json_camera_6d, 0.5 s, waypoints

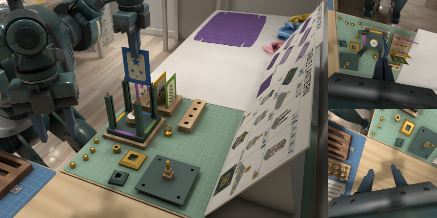R -212 48 574, 4 82 57, 98 -14 14, 45. L -78 -155 791, 4 82 57, 42 -53 73, 2. Base. Camera 563, -3 -82 -57
{"right": {"position": [-0.212, 0.048, 0.574], "rotation": [-0.196, -0.554, 0.809, 0.980, -0.140, 0.141], "gripper": 0.045}, "left": {"position": [-0.078, -0.155, 0.791], "rotation": [-0.906, -0.215, 0.364, 0.421, -0.534, 0.733], "gripper": 0.002}, "base": [0.000, 0.000, 0.000]}

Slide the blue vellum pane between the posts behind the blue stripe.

{"right": {"position": [-0.212, 0.048, 0.574], "rotation": [-0.196, -0.554, 0.809, 0.980, -0.140, 0.141], "gripper": 0.045}, "left": {"position": [-0.076, -0.112, 0.822], "rotation": [-0.906, -0.214, 0.364, 0.421, -0.533, 0.734], "gripper": 0.004}, "base": [0.000, 0.000, 0.000]}
